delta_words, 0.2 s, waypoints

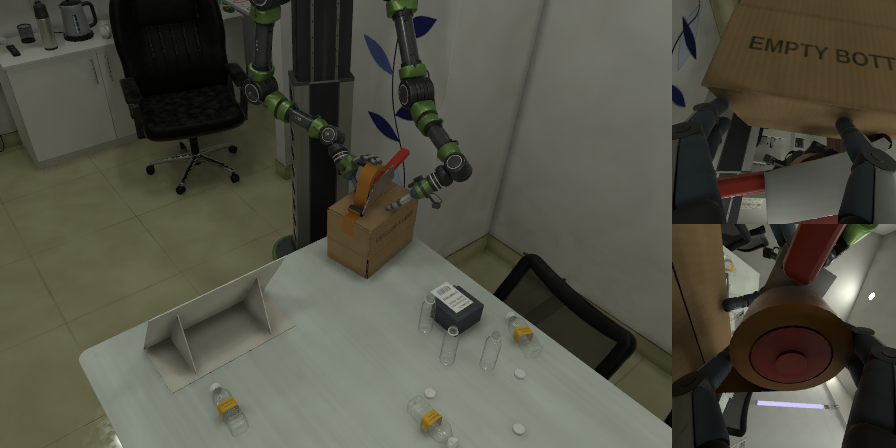R 145 1076 1593, 65 -6 -76, 17 -96 23, 98, tips 0 -53 145, 12 63 146, -12 63 146. L 252 1148 1595, -51 71 50, -65 7 -76, 119, tips 0 68 146, 12 -68 147, -12 -68 147. Base. Camera 2131, 1 62 78, 100 -2 0

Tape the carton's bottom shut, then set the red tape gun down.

R right 11 down 12 away 16 tipnear 5 tipleft 4 close 15t500534496i500467501m500463500 L down 7 tipaway 0 close 1t500500500i500501500m500500500 B500500500
